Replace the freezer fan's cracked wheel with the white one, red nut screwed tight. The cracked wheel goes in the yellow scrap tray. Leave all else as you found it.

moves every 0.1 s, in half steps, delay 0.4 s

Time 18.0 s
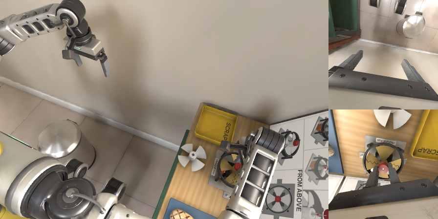C557 R566666307500600500479500598027e525615247 L437631384500600500409500541110e369601386

R500500500500540500500
R500500500500588500500
R500500500500610500500
R500500500500614500500
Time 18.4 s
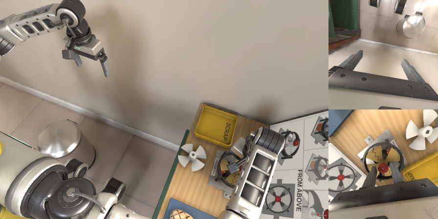C557 R566666307500600500426500568038e525615247 L437631384500600500409500541110e369601386

R500500500500616500500
R500500500500616500500
R500500500500614500500
R500500500500614500500
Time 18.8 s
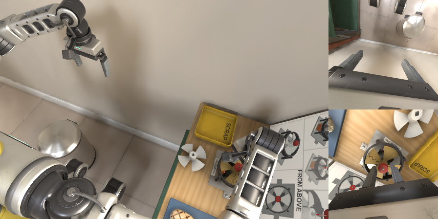C557 R566666307500600500479500598038e525615247 L437631384500600500409500541110e369601386

R500500500500614500500
R500500500500614500500
R500500500500614500500e501496499
R500500500500614500500
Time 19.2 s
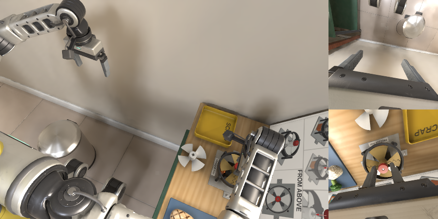C557 R566666307500600500559500581038e525616248 L437631384500600500409500541110e369601386

R500500500501614499500
R500500500500614500500
R500498500500614500500
R500500500500614500500
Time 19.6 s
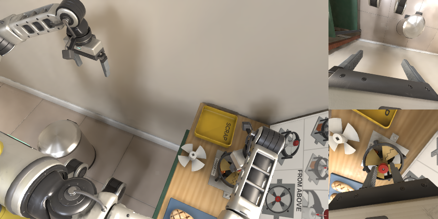C557 R566665307500600500600500500038e525615248 L437631384500600500409500541110e369600387

R500500500500614500500
R500500500500614500500
R500500500500616500500
R500500500500616500500
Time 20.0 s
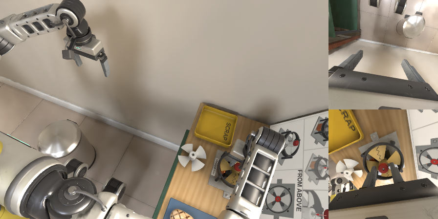C557 R566665307500600500574500433038e525615248 L437631384500600500409500541110e369600387

R500500500500614500500
R500500500500614500500
R500500500500614500500
R500500500500614500500
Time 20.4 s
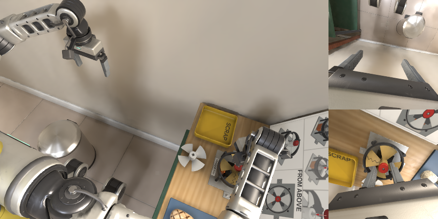C557 R566665307500600500499500400038e525615247 L437631384500600500409500541110e369600387

R500500500500614500500
R500500500499614501500
R500500500499614501500
R500500500500606500500
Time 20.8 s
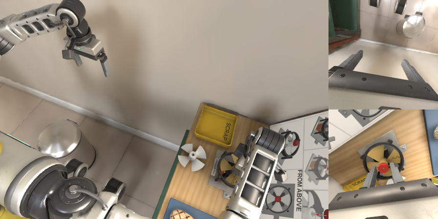C557 R566665307500600500425500434038e525615247 L437631384500600500409500541110e369600387

R500500500500568500500
R500500500500526500500
hold
hold
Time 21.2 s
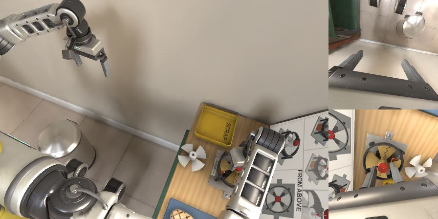C557 R566665307500600500401500511038e525616248 L437631384500600500409500541110e369600387

R500500500500500500463
R500500500500494500500
R500500500500454500500
R500500500500412500500
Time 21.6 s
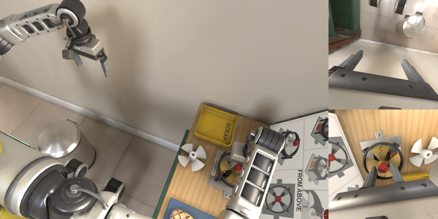C557 R566665307500600500405500531038e525616248 L437631384500600500409500541110e369600387

R500500500500390500500
R500500500500386500500
R500500500500386500500
R500500500500386500500
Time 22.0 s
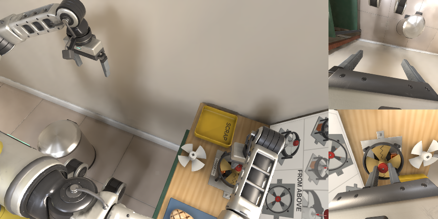C557 R566665307500600500400500509027e525616248 L437631384500600500409500541110e369600387

R500500500500386500500
R500500500500386500500
R500500500500386500500
R500500500500384500500
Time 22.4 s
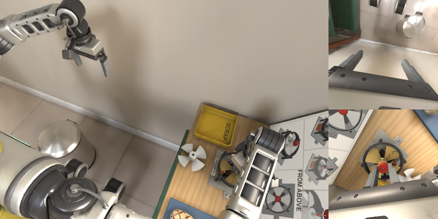C557 R566665307500600500426500433027e525616248 L437631384500600500409500541110e369600387

R500500500500384500500
R500500500500386500500
R500500500500386500500
R500500500500386500500
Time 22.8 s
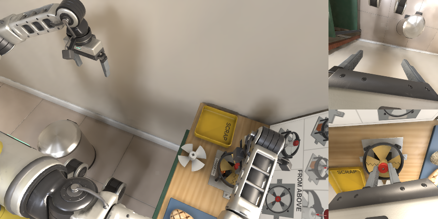C557 R566665307500600500500500400027e525616247 L437631384500600500409500541110e369600387

R500500500500386500500
R500500500500386500500
R499500501500386500500
R499500501500384500500
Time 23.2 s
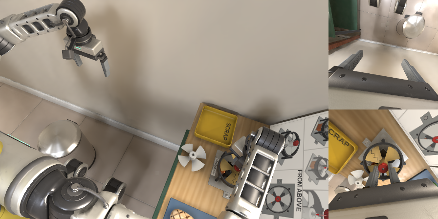C557 R566665307500600500575500434027e525616247 L437631384500600500409500541110e369600387

R499500501500384500500
R499500501500386500500
R499500501500386500500
R499500501500386500500
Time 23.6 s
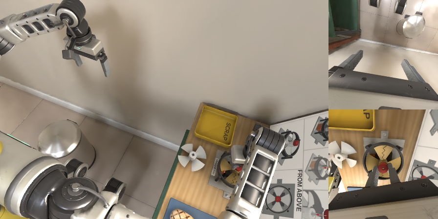C557 R566665307500600500599500511027e525616247 L437631384500600500409500541110e369600387

R499500501500386500500
R499500501500384500500
R499500501500384500500
R499500501500386500500
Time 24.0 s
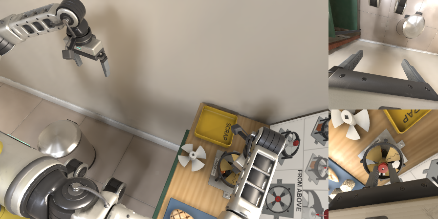C557 R566665307500600500558500581027e525616247 L437631384500600500409500541110e369600387

R497500500500386500500
R497500500500392500510
R499500499500430500500
R500500500500480500500
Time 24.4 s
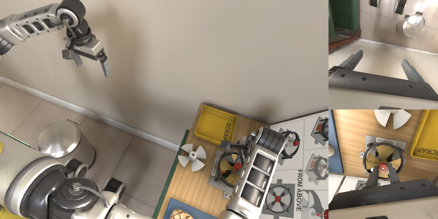C557 R566665307500600500479500598027e525616248 L437631384500600500409500541110e369600387

R500500500500542500500
R500500500500588500500
R500500500500610500500
R500500500500614500500
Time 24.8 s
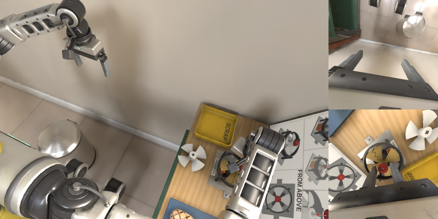C557 R566665307500600500426500567037e525616248 L437631384500600500409500541110e369600387

R500500500500614500500
R500500500500614500500
R500500500500616500500
R500500500500616500500
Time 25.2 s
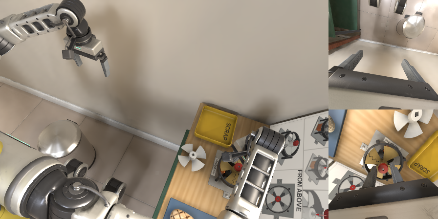C557 R566665307500600500490500599037e525616248 L437631384500600500409500541110e369600387

R500500500500614500500
R500500500500614500500
R500500500500614500500
R500500500500614500500
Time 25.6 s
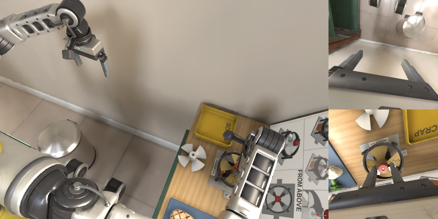C557 R566665307500600500560500580037e525616248 L437631384500600500409500541110e369600387

R500500500500614500500
R500500500500614500500
R500500500500614500500
R500500500500614500500
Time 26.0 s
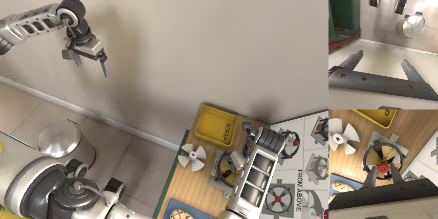C557 R566665307500600500600500510037e525616248 L437631384500600500409500541110e369600387

R500500500500614500500
R500500500500614500500e503494500
R500500500500614500500
R500498500500614500500
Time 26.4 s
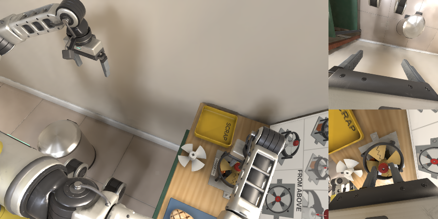C557 R566665307500600500574500433037e525616247 L437631384500600500409500541110e369600387

R500500500500614500500
R500500500500614500500
R500500500500614500500
R500500500500616500500
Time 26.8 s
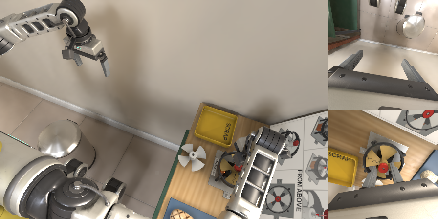C557 R566665307500600500489500401037e525616247 L437631384500600500409500541110e369600387

R500500500500616500500
R500500500499614501500
R500500500499614501500
R500500500500606500500
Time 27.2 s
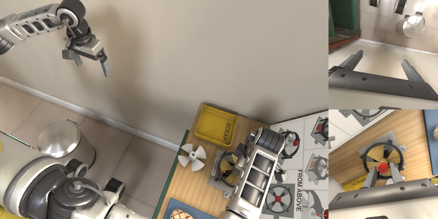C557 R566665307500600500425501433037e525616247 L437631384500600500409500541110e369600387

R500500500500568500500
R500500500
R500502500500504500500
R500500500
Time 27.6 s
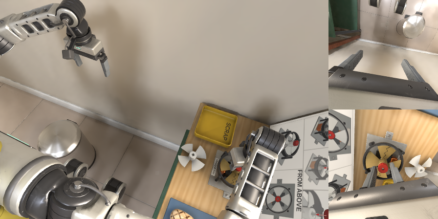C557 R566665307500600500401500511037e525616248 L437631384500600500409500541110e369600387

hold
R500500500500500500463
hold
R500500500500494500500
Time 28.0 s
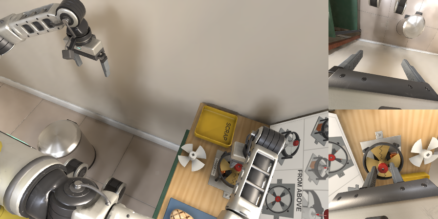C557 R566665307500600500405500531037e525616248 L437631384500600500409500541110e369600387

R500500500500454500500
R500500500500412500500
R500500500500390500500
R499500501500386500500
R499500501500386500500
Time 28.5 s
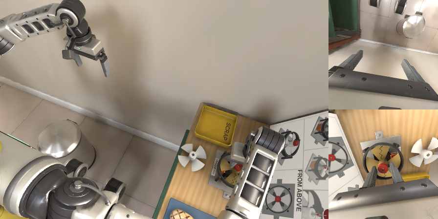C557 R566665307500600500403500526037e525616248 L437631384500600500409500541110e369600387

R500500500500386500500
R500500500500386500500
R500500500500386500500
R499500501500384500500
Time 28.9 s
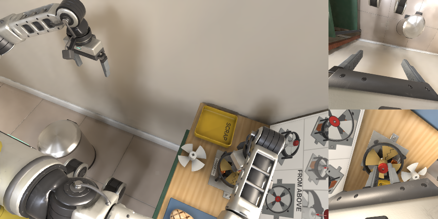C557 R566665307500600500414500450026e525616247 L437631384500600500409500541110e369600387

R499500501500384500500
R500500500500386500500
R500500500500386500500
R500500500500386500500
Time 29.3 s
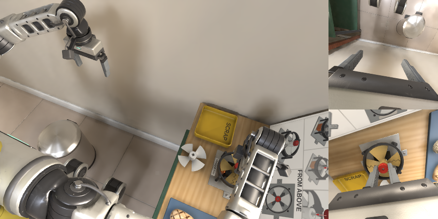C557 R566665307500600500480500402026e525616247 L437631384500600500409500541110e369600387

R500500500500386500500
R500500500500386500500
R500500500500386500500
R500500500500386500500
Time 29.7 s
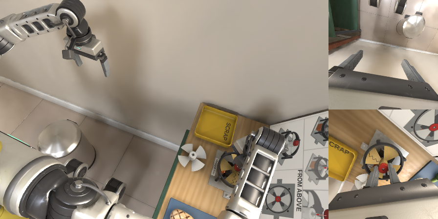C557 R566665307500600500559500419026e525616247 L437631384500600500409500541110e369600387

R500500500500384500500
R500500500500384500500
R500500500500386500500
R500500500500386500500
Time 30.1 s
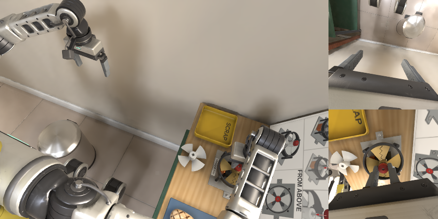C557 R566665307500600500599500490026e525616248 L437631384500600500409500541110e369600387

R500500500500386500500
R500500500500386500500
R500500500500386500500
R500500500500386500500
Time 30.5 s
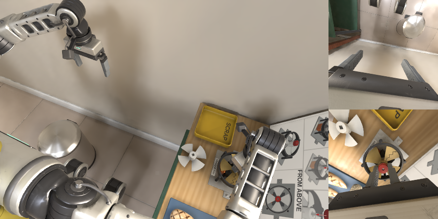C557 R566665307500600500574500567026e525616248 L437631384500600500409500541110e369600387

R500500500500386500500
R500500500500384500500
R500500500500392500511
R500500500500432500500
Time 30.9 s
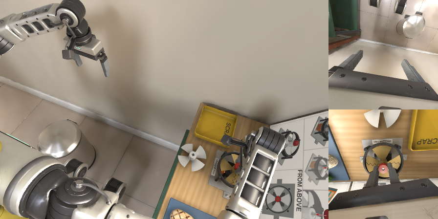C557 R566665307500600500500500600026e525616248 L437631384500600500409500541110e369600387

R500500500500480500500
R500500500500536500500
R500500500500582500500
R500500500500604500500
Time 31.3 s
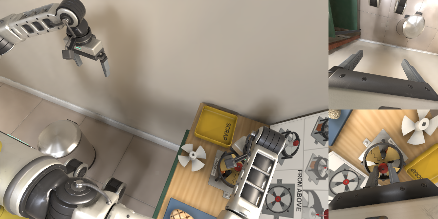C557 R566665307500600500429500571038e525616248 L437631384500600500409500541110e369600387

R500500500500606500500
R500500500500606500500
R500500500500606500500
R500500500500606500500
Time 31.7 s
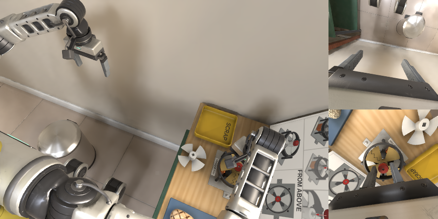C557 R566665307500600500466500594037e525616248 L437631384500600500409500541110e369600387

R500500500500606500500
R500500500500606500500
R500500500500606500500
R500500500500606500500
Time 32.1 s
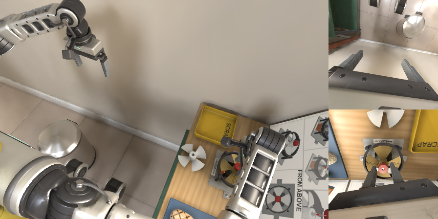C557 R566665307500600500533500594037e525616248 L437631384500600500409500541110e369600387

R500500500500606500500
R500500500500606500500
R500500500500606500500
R500500500500606500500
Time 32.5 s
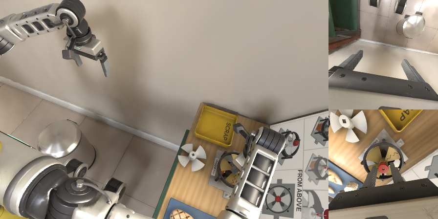C557 R566665307500600500590500544037e525617248 L437631384500600500409500541110e369600387

R500498500500598500463
R500498500500564500500
R500500500499518499500
R500500500499462499500
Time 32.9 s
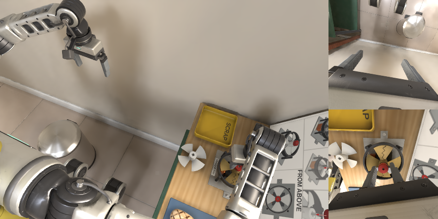C557 R566665307500600500595500468037e525617248 L437631384500600500409500541110e369600387

R500500500500418500500
R500500500500398500500
R500500500500394500500
R500500500500394500500
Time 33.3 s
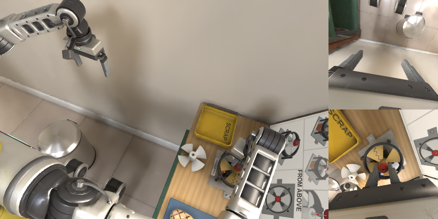C557 R566665307500600500579500439027e525617248 L437631384500600500409500541110e369600387

R500500500500394500500
R500500500500394500500
R500500500500394500500
R500500500500394500500
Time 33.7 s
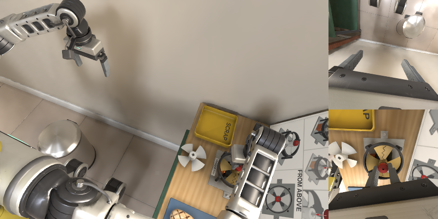C557 R566665307500600500600500508027e525617248 L437631384500600500409500541110e369600387

R500500500500394500500
R500500500500394500500
R500500500500394500500
R500500500500394500500
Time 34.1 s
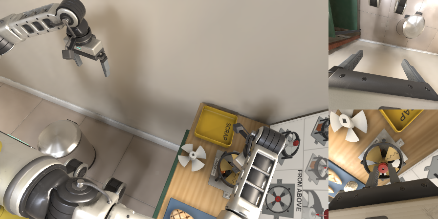C557 R566665307500600500566500576027e525617248 L437631384500600500409500541110e369600387

R500500500500392500500
R500500500500392500500
R500500500500402500500
R500496500500438500500
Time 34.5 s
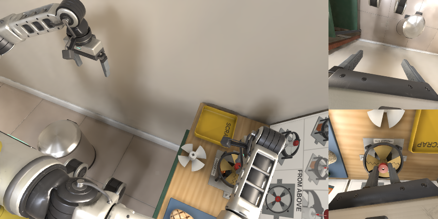C557 R566665307500600500494500600027e525617248 L437631384500600500409500541110e369600387

R500494500500476500500
R500494500
hold
hold
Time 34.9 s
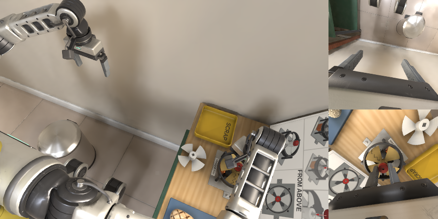C557 R566665307500600500429500571027e525617248 L437631384500600500409500541110e369600387

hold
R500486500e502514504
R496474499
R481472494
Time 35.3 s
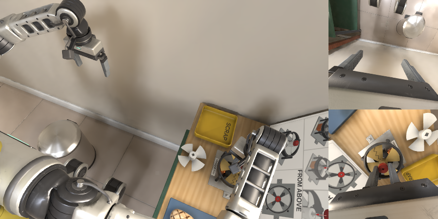C557 R566664307500600500426500567027e525617248 L437631384500600500409500541110e369600387

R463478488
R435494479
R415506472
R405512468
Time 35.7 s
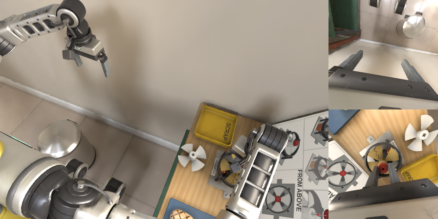C557 R565660306500600500426500567028e525617247 L437631384500600500409500541110e370601386

R403516470
R412532472
R427550477
R452568484
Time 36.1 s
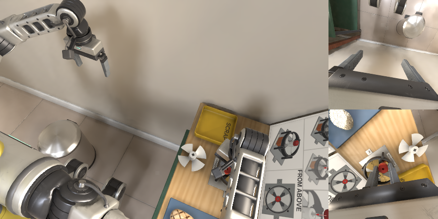C557 R548660301501600500426501567027e519602235 L437631384500600500409500541110e370601386

R475578491
R490574496
R497562500
R500540500
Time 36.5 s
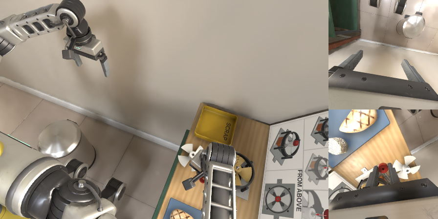C557 R533670296500600500426500567027e513595230 L437631384500600500409500541110e370601386

R500522500500500500519
hold
hold
R501500501
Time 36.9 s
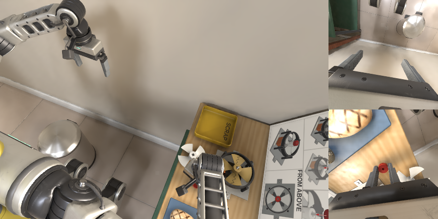C557 R532683296500600500426500567027e516598232 L437631384500600500409500541110e370601386

hold
R500500500
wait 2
R500486500500502500500
R500466500500506500500
